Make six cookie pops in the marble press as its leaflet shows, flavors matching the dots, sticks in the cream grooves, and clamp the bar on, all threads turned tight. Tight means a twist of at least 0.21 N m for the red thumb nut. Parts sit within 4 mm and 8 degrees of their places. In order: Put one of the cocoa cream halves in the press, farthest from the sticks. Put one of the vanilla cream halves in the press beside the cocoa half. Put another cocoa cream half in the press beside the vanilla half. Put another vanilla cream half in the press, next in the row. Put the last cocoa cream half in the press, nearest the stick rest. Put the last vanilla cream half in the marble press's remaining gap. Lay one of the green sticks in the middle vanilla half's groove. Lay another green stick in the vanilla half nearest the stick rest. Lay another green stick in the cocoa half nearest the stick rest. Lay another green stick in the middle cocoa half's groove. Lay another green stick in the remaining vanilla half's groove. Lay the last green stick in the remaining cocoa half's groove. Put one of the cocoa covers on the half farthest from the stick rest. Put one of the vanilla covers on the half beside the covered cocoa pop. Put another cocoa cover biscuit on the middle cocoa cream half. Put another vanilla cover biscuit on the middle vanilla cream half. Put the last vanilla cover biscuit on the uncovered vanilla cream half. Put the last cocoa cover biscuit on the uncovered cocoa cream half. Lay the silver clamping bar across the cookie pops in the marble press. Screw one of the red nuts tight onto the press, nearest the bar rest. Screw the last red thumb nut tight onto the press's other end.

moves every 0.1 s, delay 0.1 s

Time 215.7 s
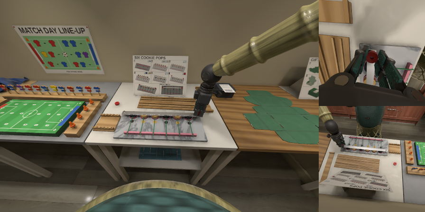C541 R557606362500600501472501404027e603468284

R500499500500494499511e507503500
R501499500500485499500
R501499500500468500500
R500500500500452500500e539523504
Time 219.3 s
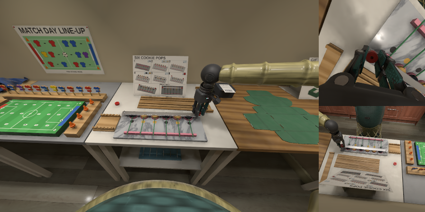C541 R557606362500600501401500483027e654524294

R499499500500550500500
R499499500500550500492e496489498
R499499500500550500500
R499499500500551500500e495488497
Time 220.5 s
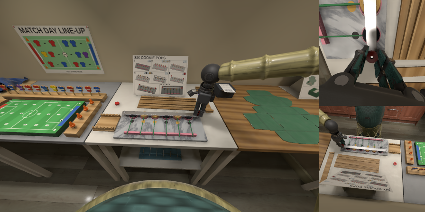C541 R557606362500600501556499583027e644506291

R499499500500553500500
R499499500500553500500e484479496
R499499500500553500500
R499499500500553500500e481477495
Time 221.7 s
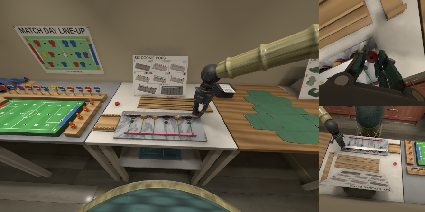C541 R557606362500600501568501426027e626484287

R499499500500519500500
R499499500500520500500e488490498
R499499500500517500500
R499499500500511500500
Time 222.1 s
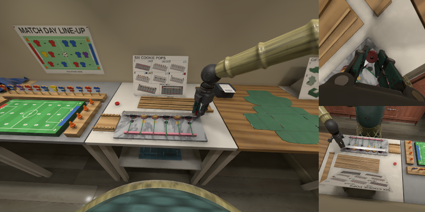C541 R557606362500600501543501410027e621480286

R499499500500508500500
R499499500500508500500
R500500500500498500500
hold
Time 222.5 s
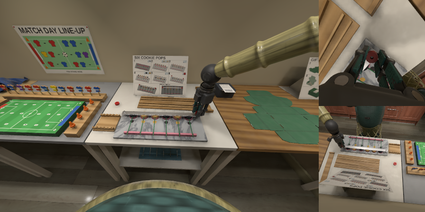C541 R557606362500600501530501405027e618477286

R500500500500497500500
hold
hold
R500499500500502500500
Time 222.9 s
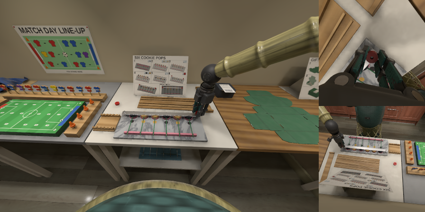C541 R557606362500600501534501406027e618478286

R500499500500506500500
R500499500500507500500e497498499
R500499500500507500500
hold
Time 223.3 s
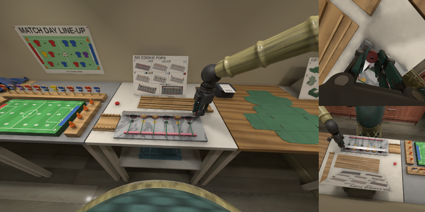C541 R557606362500600501529501404027e618477285

hold
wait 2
R500499500500502500521
hold
hold
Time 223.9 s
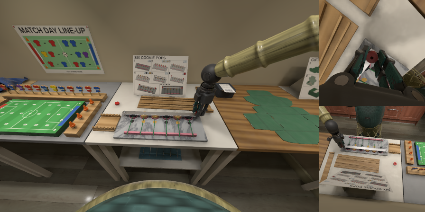C541 R557606362500600501526501403032e617477285

hold
hold
hold
R500497499
R500492499
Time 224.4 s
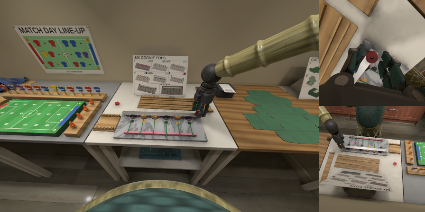C541 R557606362500600501525501403048e617476285

R492492502500494500500
R479496506500484499500e497505513
R465499510500474499500e493510525
R454500513500464500500e488513533
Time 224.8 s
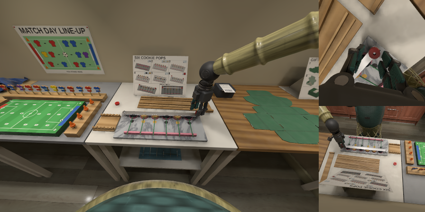C541 R553603363500600501536501407048e616477287

R447500514500458500500e484516538
R444500515500456500500e482518539
R444500515500456500500e480519539
R445500515500456501500e478520538
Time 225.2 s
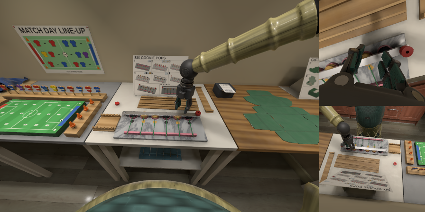C541 R531603369501600501583500444048e610483303

R444500514500456501500e475521537
R444500515500456500500e473523537
R444500515500456500500e470524536
R444500515500456501500e469524534
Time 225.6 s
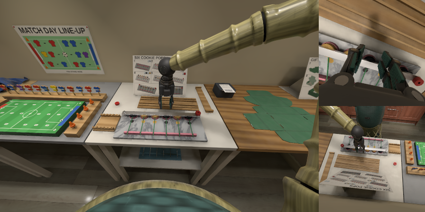C541 R503603377501600501599499517048e595495324

R444500515500456501500e467524532
R444500515500456500500e464525530
R444501515500456500500e462526528
R444500515500456501500e461527525
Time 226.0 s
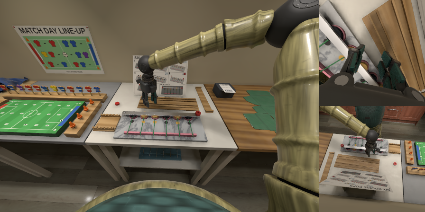C541 R478603384501600500566499575048e579507337

R444500515500456501500e459527523
R444500515501456500500e456527520
R443500515501456500500e454527517
R443500514500456501500e452527515
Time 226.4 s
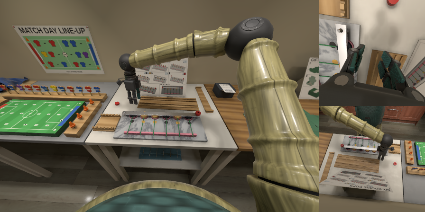C541 R454603391501600500504500600048e559519347

R445503514500457501500e452527512
R447507514501458500500e451529509
R455510512501463500500e456527506
R467512509501472501500e468520503
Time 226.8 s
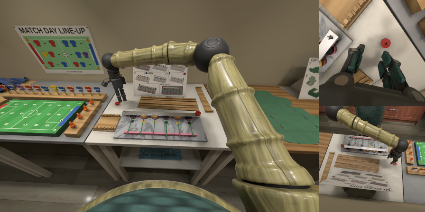C541 R430605397501600500443501582048e538531352

R481509506501483501500e482514502
R493504503501493500500e494505500
R499501501
hold
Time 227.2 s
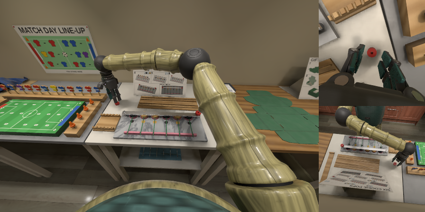C541 R423608400501600500426500567048e532535352

hold
hold
hold
R501500500
hold
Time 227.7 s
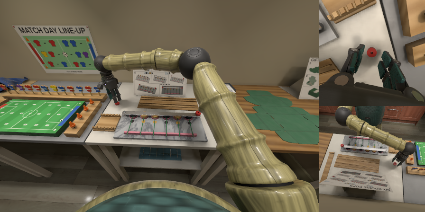C541 R423608400501600501426500568048e532535352

hold
hold
R500507500500500501500
R500515501
R500517501
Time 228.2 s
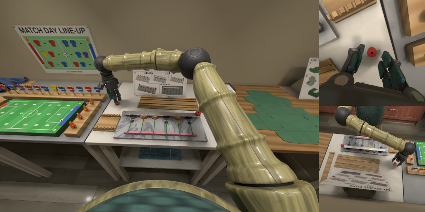C541 R423609400500600501426500568048e533535352

R500514501
R500511500
R500508500e502507502
R500505500
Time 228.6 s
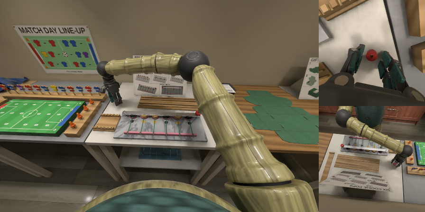C541 R423616400500600501426499568048e533538353

R500503500
hold
hold
hold
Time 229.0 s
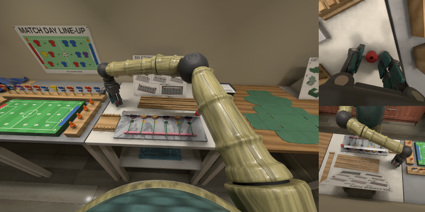C541 R423617400500600501426499568048e533540354

R500500500500500500478
hold
hold
hold
R500497500
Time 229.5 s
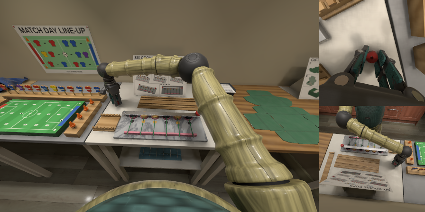C541 R423617400500600501426499568027e533540354

R500492500
R501484499500495500500
R501475498500485500500
R506469490500475500500e514489498
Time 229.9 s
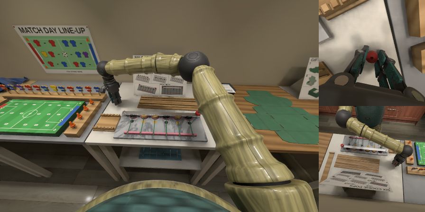C541 R424612400500600501422499563027e534536353

R516467478500466500500e527486499
R525473467500460500500e537487500
R531486459500457499500e543493501
R533497455499457499500e544500502
